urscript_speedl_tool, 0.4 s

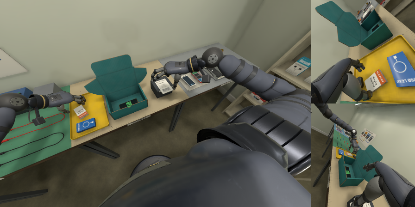R 41 369 368, -38 93 5, -92 -38 12, 96, tips 15 -12 123, 23 106 124, 6 106 125, -10 40 66, -21 39 60. L -453 495 309, -14 97 19, -70 4 -72, 66, tips 15 -6 124, 24 -87 125, 6 -87 125, -10 -40 66, -22 -39 59. Base. Camera 568, 0 83 56, 100 0 0

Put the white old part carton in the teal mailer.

speedl(in_tool([0.000, 0.000, 0.000, 0.00, 0.00, 0.00]), a=5) # right
rq_move(0) # right
set_thumb([0.000, 0.000, 0.000]) # right
set_index([0.000, 0.000, 0.000]) # right
set_middle([0.000, 0.000, 0.000]) # right
set_ring([0.000, 0.000, 0.000]) # right
set_little([0.000, 0.000, 0.000]) # right
speedl(in_tool([0.003, 0.000, 0.026, 0.00, 0.01, 0.02]), a=5) # left
rq_move(82) # left
set_thumb([0.000, 0.000, 0.000]) # left
set_index([0.000, 0.003, 0.000]) # left
set_middle([0.000, 0.000, 0.000]) # left
set_ring([0.000, 0.000, 0.000]) # left
set_little([0.000, 0.000, 0.000]) # left
set_base([0.000, 0.000, 0.000])
